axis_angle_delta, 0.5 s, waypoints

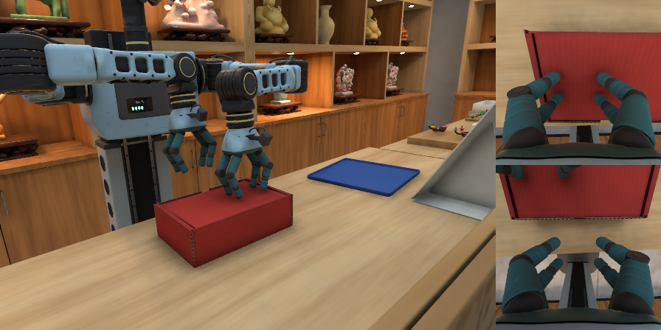R 335 -6 127, 16 0 -99, 0 -100 0, 49, tips 18 -33 131, 19 33 131, -19 33 131, -19 -33 131. L 469 49 90, 8 0 -100, 0 -100 0, 50, tips 18 33 131, 19 -33 131, -19 -33 131, -19 33 131. Base. Camera 1019 -364 342, -76 58 -28, 61 79 -4

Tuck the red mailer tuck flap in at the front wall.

right position: 2.2 -3.8 0.3; rotation: 0.14 0.01 -0.99 11.4; gripper: 2.4; thumb: 0.0 1.3 0.0; index: 0.0 -1.2 0.0; middle: 0.0 -1.3 0.0; ring: 0.0 1.2 0.0
left position: 0.4 0.5 2.4; rotation: -0.02 1.00 -0.01 4.3; gripper: 2.5; thumb: 0.0 -1.3 0.0; index: 0.0 1.2 0.0; middle: 0.0 1.3 -0.1; ring: 0.0 -1.3 0.0
base: 0.0 0.0 0.0
